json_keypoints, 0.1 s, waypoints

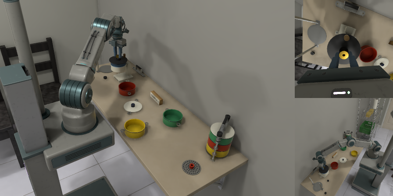R 526 506 188, 0 -1 -100, 38 -93 0, 29. Base. Camera -207 -902 957, 47 67 -58, 83 -55 4
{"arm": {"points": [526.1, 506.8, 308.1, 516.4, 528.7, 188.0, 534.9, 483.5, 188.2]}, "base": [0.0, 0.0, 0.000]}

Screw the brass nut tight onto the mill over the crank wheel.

{"arm": {"points": [528.2, 508.3, 308.3, 533.7, 525.3, 188.2, 523.1, 488.7, 188.5]}, "base": [0.6, 0.0, 0.000]}
